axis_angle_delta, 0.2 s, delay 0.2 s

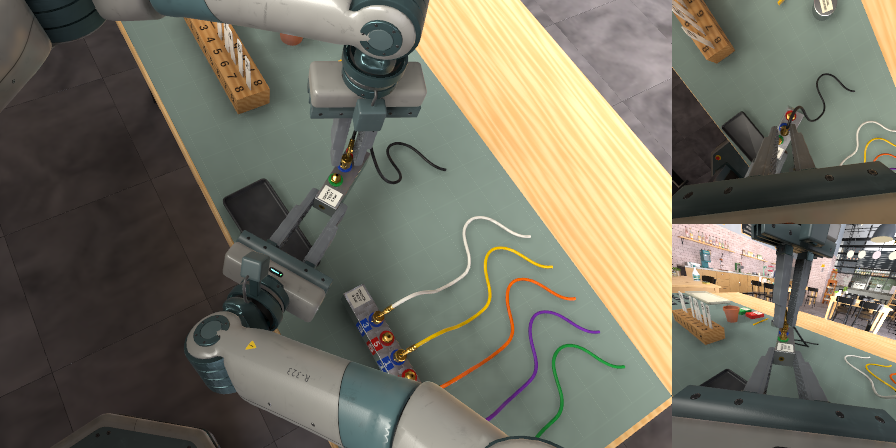R 614 215 85, 87 42 -27, 44 -90 0, 35. L 671 250 129, 0 0 -100, 87 -50 0, 21. Camera 375 1 731, 33 26 -91, 80 -58 13

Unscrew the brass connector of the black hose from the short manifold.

right position: 0.0 0.0 0.1; rotation: 0.46 -0.89 0.03 0.7; gripper: 2.5
left position: 0.0 0.0 -0.1; rotation: 0.00 0.00 -1.00 62.7
